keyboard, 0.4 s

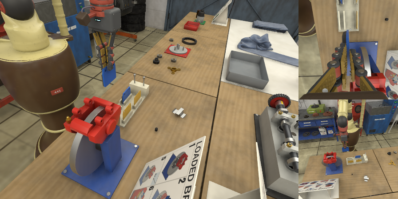R -123 295 519, 0 100 -1, 92 0 -39, 4. Base. Camera 605, 4 65 76, 100 -7 0

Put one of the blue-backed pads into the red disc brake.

> d4 r51 s75 x4
